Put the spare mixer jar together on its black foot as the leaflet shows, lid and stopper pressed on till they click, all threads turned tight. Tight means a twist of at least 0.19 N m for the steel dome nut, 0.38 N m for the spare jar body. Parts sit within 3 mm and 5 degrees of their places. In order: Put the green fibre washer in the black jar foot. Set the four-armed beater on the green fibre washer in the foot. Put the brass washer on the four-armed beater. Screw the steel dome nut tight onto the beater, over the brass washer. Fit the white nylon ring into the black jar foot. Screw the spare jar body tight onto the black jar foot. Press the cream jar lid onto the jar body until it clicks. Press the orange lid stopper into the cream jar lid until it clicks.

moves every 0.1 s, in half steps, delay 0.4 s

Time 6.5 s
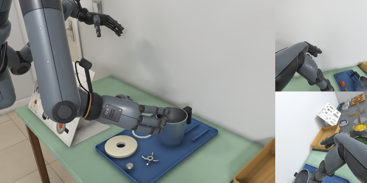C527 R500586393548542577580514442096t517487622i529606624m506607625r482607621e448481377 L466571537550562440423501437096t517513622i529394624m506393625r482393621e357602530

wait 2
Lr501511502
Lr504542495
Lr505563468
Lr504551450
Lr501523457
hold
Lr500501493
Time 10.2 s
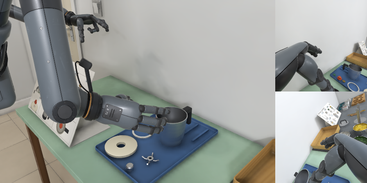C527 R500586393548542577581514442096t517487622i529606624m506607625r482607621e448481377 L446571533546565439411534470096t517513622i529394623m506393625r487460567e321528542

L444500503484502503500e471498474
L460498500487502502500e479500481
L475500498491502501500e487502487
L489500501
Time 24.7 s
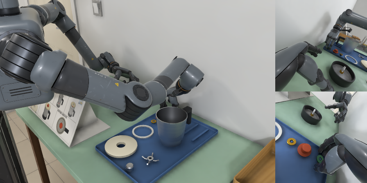C527 R529649491500600500437500578034t517522624i526572625m506572624r487540567e492589406 L479639534502556417400509504096t517513622i529394623m506393625r487460567e397551568

hold
hold
hold
Rt500503500i500498500m500498500
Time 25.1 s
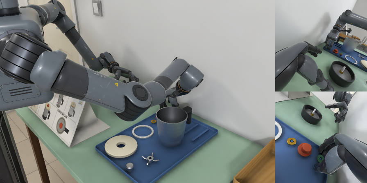C527 R529650491500600500437500578033t517522624i526572625m506572624r487540567e492589407 L479639534502556417400509504096t517513622i529394623m506393625r487460567e397551568

Rt500508500i499493500m500492500
Rt500511500i499488500m500488500
Rt500504499i500498500m500498499r500500499
Rt500507498i500498499m500497498r500500497
Rt501511497i500498499m500496498
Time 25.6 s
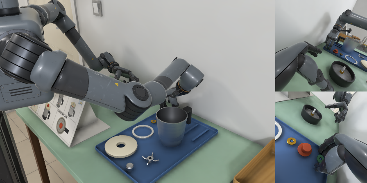C527 R529650491500600500437500578031t517523624i526571625m506571625r487540567e492589407 L479639534502556417400509504096t517513622i529394623m506393625r487460567e397551568

R498498500t500509498m500495498r500500497
R498484500i500496499m500494498r500500497
R500468500t500508498m500493498r500500497
R496458502t500505499i500498500m500495499r500500497
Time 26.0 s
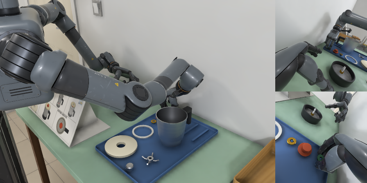C527 R529650491500600500437500578019t517530623i525565625m506566624r487540566e492589407 L479639534502556417400509504096t517513622i529394623m506393625r487460567e397551568

R486456505r500500497
R467460513
R446468521i500498499r500501498
R423480529
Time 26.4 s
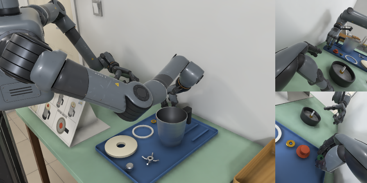C527 R528646491500600500437500578017t517531623i525564624m506565625r487541562e493589406 L479639534502556417400509504096t517513622i529394623m506393625r487460567e397551568

R406486533
R394492534t501507498m500495498r500501498
R390494534t501508498i500497500m500494498
R395494530t501509497i500497499r500501499
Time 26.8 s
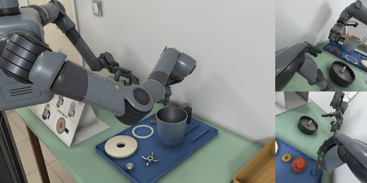C527 R519638495500600500437500578017t517530623i525564624m506565625r487541559e493589402 L479639534502556417400509504096t517513622i529394623m506393625r487460567e397551568

R403496525500502502500
R420498517
R437500512t500507499
R457506506t500505499i500498500m500495498
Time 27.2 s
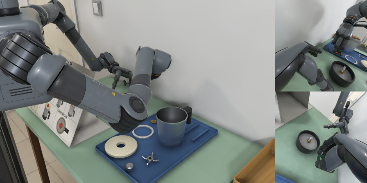C527 R499636501501600500437500578017t517531623i525564624m506565625r487542557e489595401 L479639534502556417400509504096t517513622i529394623m506393625r487460567e397551568

R476516502
R490514501i500499500
R496506500
hold
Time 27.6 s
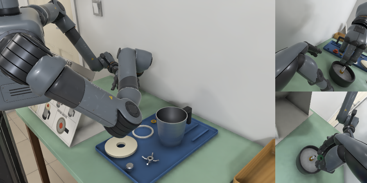C527 R480635505500600500438500579017t517530623i525563624m506565625r486543557e485599401 L479639534502556417400509504096t517513622i529394623m506393625r487460567e397551568

hold
hold
hold
hold
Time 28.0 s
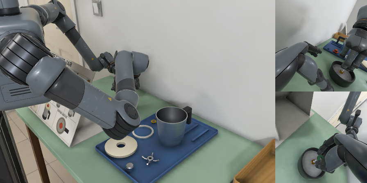C527 R478638505500600500438500579017t517530623i525564624m506565625r486543557e483601401 L479639534502556417400509504096t517513622i529394623m506393625r487460567e397551568

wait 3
R500500498
R498504496
R499506494
R498506496
R498506498
R500506500
R500504500
R500504500
